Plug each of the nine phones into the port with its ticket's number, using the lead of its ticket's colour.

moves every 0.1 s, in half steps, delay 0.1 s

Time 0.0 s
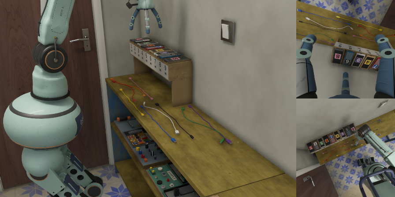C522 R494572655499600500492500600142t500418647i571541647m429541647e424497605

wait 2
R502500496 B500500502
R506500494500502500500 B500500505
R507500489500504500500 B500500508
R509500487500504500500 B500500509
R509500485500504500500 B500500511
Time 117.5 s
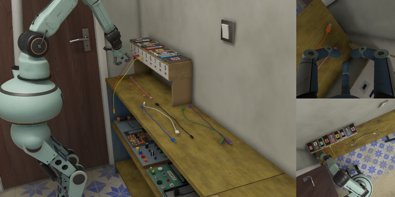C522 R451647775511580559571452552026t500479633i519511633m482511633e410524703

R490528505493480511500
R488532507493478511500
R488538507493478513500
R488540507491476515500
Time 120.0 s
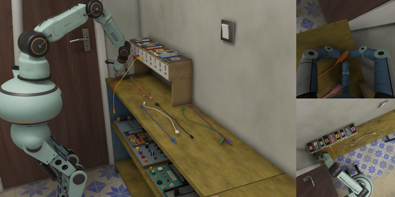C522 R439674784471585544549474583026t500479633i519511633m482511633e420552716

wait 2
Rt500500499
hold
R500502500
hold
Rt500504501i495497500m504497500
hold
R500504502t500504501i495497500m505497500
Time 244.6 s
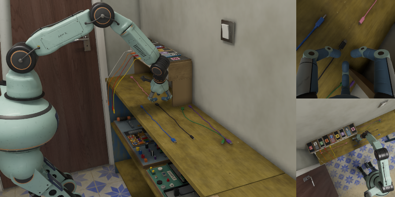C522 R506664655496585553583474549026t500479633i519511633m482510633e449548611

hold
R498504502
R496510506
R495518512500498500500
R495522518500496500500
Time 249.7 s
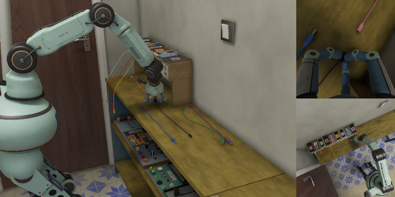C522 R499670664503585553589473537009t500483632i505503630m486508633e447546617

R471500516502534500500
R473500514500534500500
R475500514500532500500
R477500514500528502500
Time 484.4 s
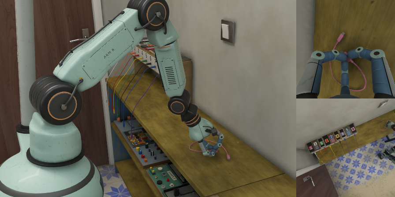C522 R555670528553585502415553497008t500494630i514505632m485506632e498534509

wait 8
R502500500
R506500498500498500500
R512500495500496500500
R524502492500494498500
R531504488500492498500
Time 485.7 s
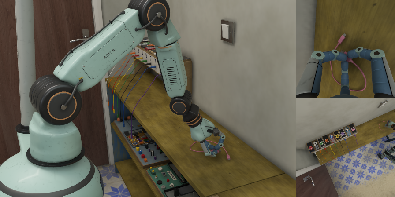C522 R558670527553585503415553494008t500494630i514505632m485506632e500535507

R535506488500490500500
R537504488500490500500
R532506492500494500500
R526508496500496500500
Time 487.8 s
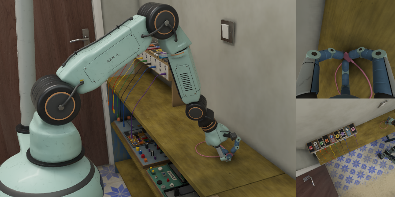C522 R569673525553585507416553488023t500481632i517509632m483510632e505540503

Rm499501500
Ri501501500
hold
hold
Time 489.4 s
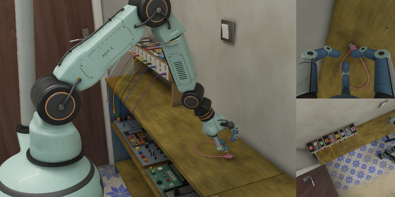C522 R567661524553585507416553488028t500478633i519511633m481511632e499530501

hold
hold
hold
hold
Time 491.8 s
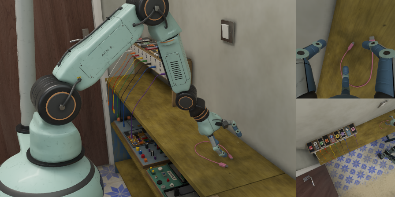C522 R564661525559580507420560491087t500443647i542524647m458524647e498529503

R490500501500500494500t500509500i490494500m510494500
R490500501500502494500t500508500i489494500m511494500
R490502501501502492500t500511500i489494500m511494500
R490502501501502492500t500512500i489494500m511494500
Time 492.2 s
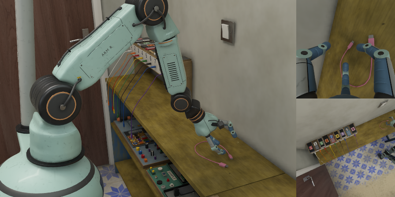C522 R562661525563577507423564491060t500455647i530517647m470517647e498530504

R490500501501502492500t500512500i489493500m511493500
R492500501500502494500t500513499i495497499m505497499
R492502501500502494500t500513499i494497499m506497499
R492502503501502492500t500513500
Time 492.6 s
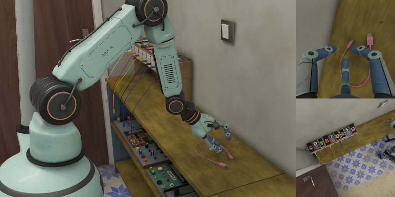C522 R560661525567574506427568493035t500471647i520512646m480512647e497531506

R490500503501502492500t500503499i493496498m507496498
R490500501500502494500t500510495i482490491m518490491
R490502499500502494500t500505498i496498498m504498498
R490502501501502492500t500511497i493495496m508495496
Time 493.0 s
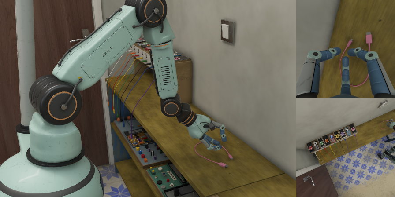C522 R558661525571570505430571494008t500482643i508505641m492505642e497532508

R492502501501502492500t500496502i506503504m494503504
R490502501501502492500t500501500i498499500m502499500
R490500501501502492500t500495503i509505504m490505504
R492500501499502492500
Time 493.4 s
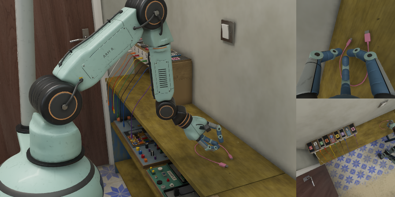C522 R556661525575565505435576496012t500482645i511506644m490506644e497534511

R492502501500502494500i507504503m493504503
R490502501500500494500
R490500501501500492500
R490500501501502492500
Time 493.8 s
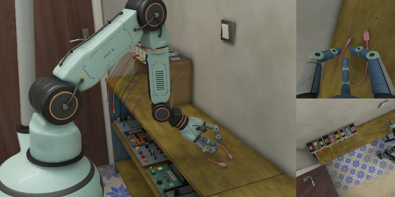C522 R554661525579561505439579496024t500480646i517510646m483510647e497536513

R492502503502502494500
R492502503500502494500
R492504501500502494500
R494504500500502494500
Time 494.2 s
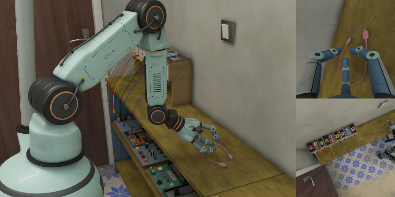C522 R552661525582558504442582497024t500480646i517510647m483510647e496538516

R496504500
R498506500
R498508500
R500508500
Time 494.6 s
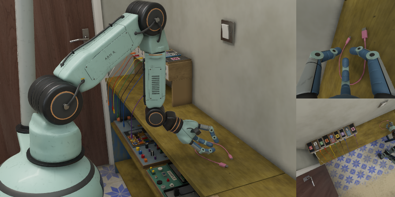C522 R552663525583556503444583497024t500480646i517510647m483510647e497540517

R500508500502500498500
R500508500
R500508500500500500500
R500508500
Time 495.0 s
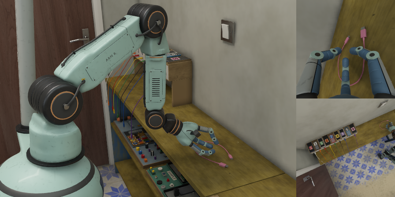C522 R552664525583556503444583498024t500480646i517510647m483510647e497542517

R500506500
R500506500
hold
R500502500
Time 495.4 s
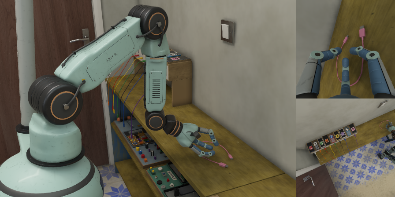C522 R552666525583556503444583498024t500480646i517510647m483510647e498543518

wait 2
R500498500
R500488500
R500478500
R500472500
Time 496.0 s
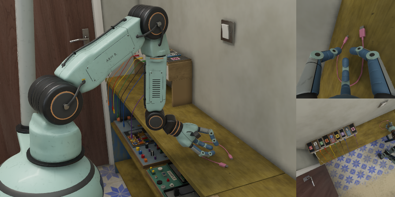C522 R552664525583556503444583498024t500480646i517510647m483510647e497541517

R500472500
R500484500
hold
R500500500
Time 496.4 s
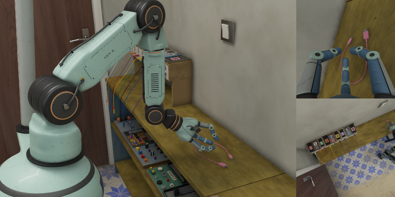C522 R552660525583556503444583498024t500480646i517510647m483510647e495537516

hold
Rt500499500i501501500m499501500
Rt500491503i508505503m492505503
Rt500472506i525515506m475514506
Rt500451503i542524503m458524503
Rt500453498i544525497m457525497
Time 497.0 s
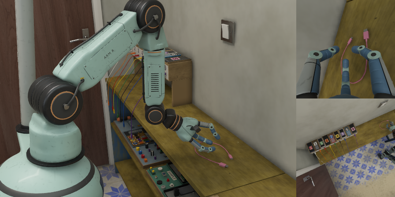C522 R552660525583556503444583498062t500460652i533519652m467519652e495537516

Rt500470495i530517494m470518494
Rt500484495m485509495
Rt500492497
hold
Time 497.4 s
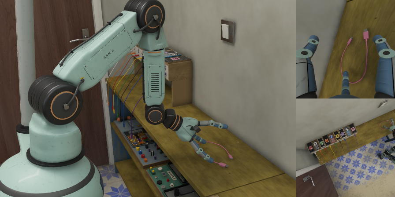C522 R552660525583556503444583498142t500419647i569540647m430540647e495537516

Rt500499500
Rt500507501i496498500m505497500
R500500498500502502500t500514501i490494500m510494500
R502502498502506504500t500512500
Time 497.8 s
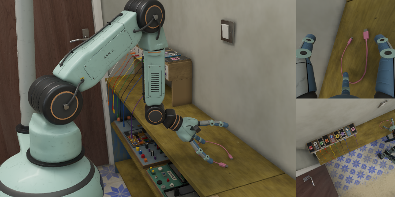C522 R552660525583556503444583498140t500421647i568539647m433539647e495537516

R504502496502514506500t500508499i491495499m508495499
R505502492503518510500t500505499i491495499m509495499
R505504490505524514500t500505500i491495500m509495500
R507504487505528516500t500506500i490494500m510494500
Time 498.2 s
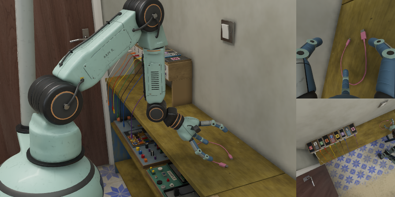C522 R553660524579561496439579506113t500433647i555532647m445532647e494535515

R509504487505532518500t500507500i489494500m510494500
R509506487505532518500t500508500i490494500m510494500
R507506487505532518500t500508500i490494498m510494499
R509506487505532518500t500508500i490494494m510494495
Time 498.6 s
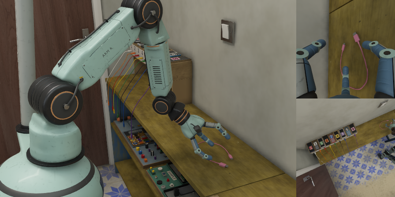C522 R554662521568571481434571524089t500442647i543525647m457525647e494533514

R509504487505530516500t500508500i490494491m510494491
R509504487505530516500t500509500i489494489m511493488
R507504487505528516500t500511495i490494492m510494491
R507506487507526514500t500512491i491495495m509495495
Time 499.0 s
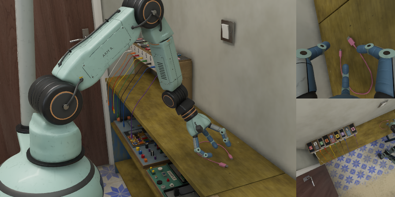C522 R555663518554579470433561542059t500453647i529516636m471516636e495534512

R505504490505522512500t500511488i492495498m509495498
R505504492503518510500t500512490i495497499m505497499
R504502496503512508500t500510495i496498500m504498500
R502502496502508506500t500507498m502499500
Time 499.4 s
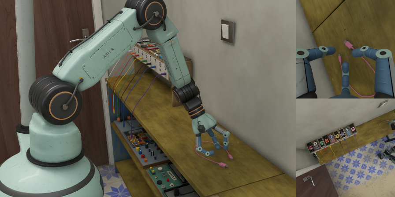C522 R556664516542584465436554554035t500469633i520511633m480511633e497535511

Rt500505500
R500502498500502500500t500505500
R500500500t500505500
Rt500504498i497498498m503499498
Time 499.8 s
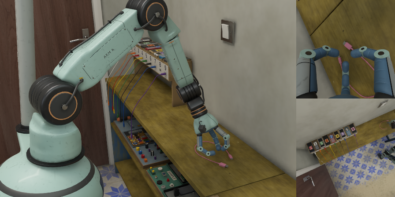C522 R556664515540585465437553556028t500477633i518511633m481511633e497535511

R500500500t500500499i499499500m501500500
R502504498t500500501i501500500
R504510494t500500501i501501501m499500501
R507516489
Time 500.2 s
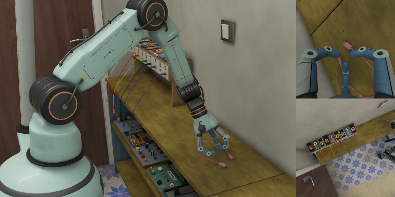C522 R557665515540585465437553556026t500479633i518510632m482510632e498536511

R511522485
R513526485
R511528483
R509526485
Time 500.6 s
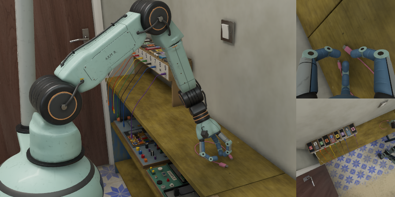C522 R559670512540585465437553556026t500479633i518511633m482510633e501540510

R507524489
R506518494
R502512498
R500506500
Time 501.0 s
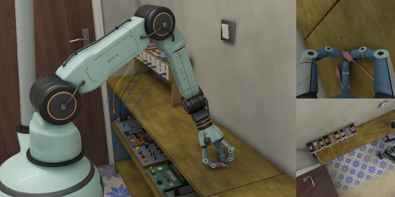C522 R560675510540585465437553556026t500479633i518510633m482510633e503543510

R500504500
Rm500501500
R502504500
Ri501502501
Rm499502501
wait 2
R500502500t500505500i496499501m504499501
hold
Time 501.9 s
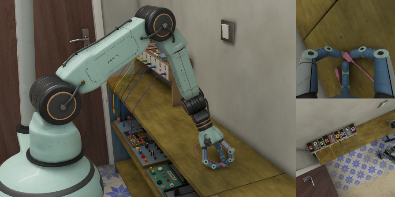C522 R560675510539585465437553556024t500480633i517509632m483509632e503543510

Rt500505500i496498500m504498500
R500504500t500504500i495498500m505498500
Rt500504500m505498500
Rt500504500i500501500m500501500
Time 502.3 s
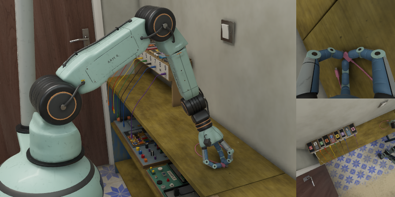C522 R560675510540585465437553557014t500486633i514506633m486507633e503543510

Rt500504500
Rt500505500
Rt500505500
Rt500505500
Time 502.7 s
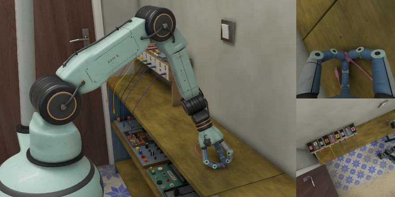C522 R560675510540585465437553557011t500492633i514507632m486508633e503543510

Rt500500499i498500499m502500499
Rt500502498i495498497m505497497
Rm506497497
Ri494499497
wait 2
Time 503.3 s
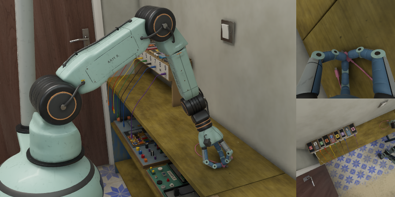C522 R560675510540585465437553557009t500494631i514506632m486507632e503543510

R502498500
R502492500m506499497
R502482504500496500500
R505478508500490500500
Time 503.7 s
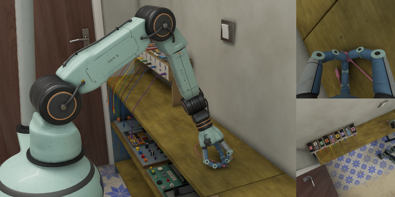C522 R560674510540585465436553556009t500494631i514506632m486506632e503542509

R509482517500482500500
R516488525500474500500
R518494531500466500500t500499500m507500496
R520498533500464500500t500499501
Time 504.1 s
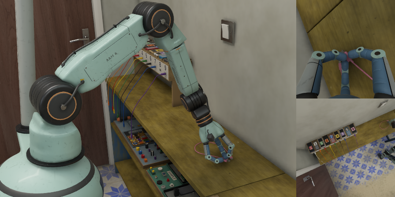C522 R563670514545585472428553546009t500494631i514506632m486506632e502539509

R520500533500464500500t500501499m505499497
R520500533500462498500i494499497
R520500533500464498500
R520500533500464500500
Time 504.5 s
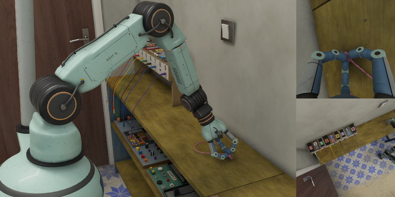C522 R568670522551585485419553524008t500495630i514506632m486506632e502540509

R522500533500464500500
R524500532500462500500
R518500527500470500500
R509500513
